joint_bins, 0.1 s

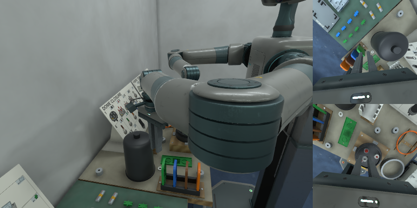R joints 86 13 -95 126 -98 88 93, 397 20 146, 1 0 -100, 35 -94 1, 21. L joints 100 58 -103 123 -88 83 -60, 501 299 192, 0 -1 -100, 83 -56 0, 16. Torso joints 741. Base. Camera 373 785 601, 22 -88 -41, -97 -22 -4

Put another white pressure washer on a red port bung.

126 127 126 128 125 128 131 19 128 128 128 128 128 128 128 33 128 128 128 128
